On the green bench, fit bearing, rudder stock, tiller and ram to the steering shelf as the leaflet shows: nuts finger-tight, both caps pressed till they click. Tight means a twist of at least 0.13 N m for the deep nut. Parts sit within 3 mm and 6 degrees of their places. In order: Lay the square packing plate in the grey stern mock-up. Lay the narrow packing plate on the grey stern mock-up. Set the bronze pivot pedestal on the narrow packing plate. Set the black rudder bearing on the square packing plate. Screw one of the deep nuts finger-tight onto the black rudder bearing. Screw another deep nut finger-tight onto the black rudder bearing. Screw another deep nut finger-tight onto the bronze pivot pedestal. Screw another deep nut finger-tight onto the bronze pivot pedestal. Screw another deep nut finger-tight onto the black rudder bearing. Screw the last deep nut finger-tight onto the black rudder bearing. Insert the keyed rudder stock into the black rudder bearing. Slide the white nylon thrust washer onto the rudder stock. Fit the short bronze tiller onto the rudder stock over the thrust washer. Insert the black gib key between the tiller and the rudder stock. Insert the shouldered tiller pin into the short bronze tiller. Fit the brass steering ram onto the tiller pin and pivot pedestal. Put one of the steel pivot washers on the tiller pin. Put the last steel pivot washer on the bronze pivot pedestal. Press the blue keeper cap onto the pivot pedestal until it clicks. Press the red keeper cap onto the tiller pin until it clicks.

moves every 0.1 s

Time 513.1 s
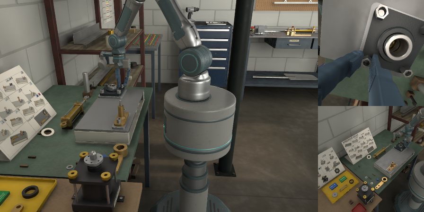C524 R444633608499600499402499519018e495494577

R503499504501557498500
R504499504501558498500
R505499503501558498500
R506499502501557498500
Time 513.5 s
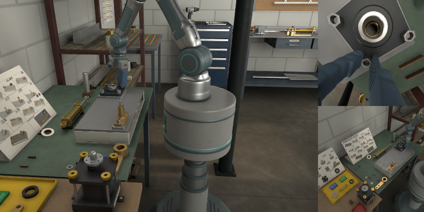C524 R445633610498600499452500588018e495494578

R506499501500557498500
R507499500500557498500
R506499499500554498510
R505499499499533498500
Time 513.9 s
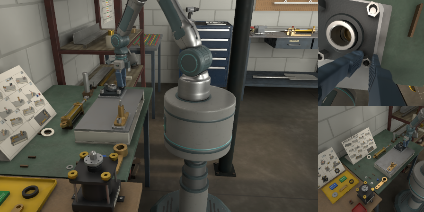C524 R447633610498600500530500595018e496493578

R503498500499511498500
hold
hold
R501500498
